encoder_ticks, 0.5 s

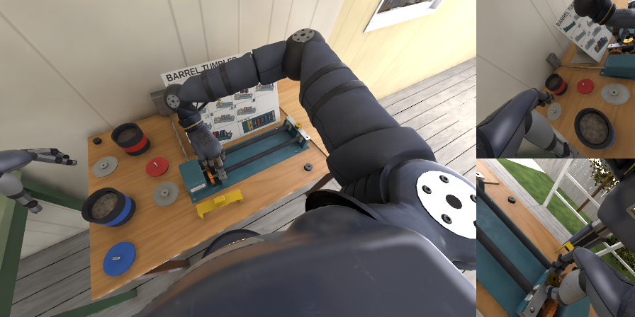R joints 94 19 -109 93 124 -94 -127, 399 -81 923, 0 0 -100, -96 -27 0, 23, tips 15 25 125, 25 62 126, 7 65 126, -10 41 66, -22 39 59. L joints 64 87 -54 129 87 -62 13, 430 301 1040, 0 0 -100, -87 50 0, 96, tips 15 12 123, 21 -106 124, 4 -106 125, -13 -107 122, -28 -104 102. Torso joints 693. Base. Camera 112 -29 1389, 47 -22 -85, -43 -90 0
3122,2263,809,3103,3454,976,606,23,15,25,125,25,62,126,7,65,126,-10,41,66,-22,39,59,2774,3040,1430,3512,3041,1343,2193,96,15,12,123,21,-106,124,4,-106,125,-13,-107,122,-28,-104,102,693,0,0,2048

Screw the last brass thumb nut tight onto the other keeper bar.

3155,2473,771,3245,3521,1373,1132,5,16,45,119,22,54,123,6,53,122,-10,41,61,-21,40,56,2779,3039,1432,3510,3046,1337,2192,96,15,12,123,21,-106,124,4,-106,125,-13,-107,122,-28,-104,102,690,0,0,2048
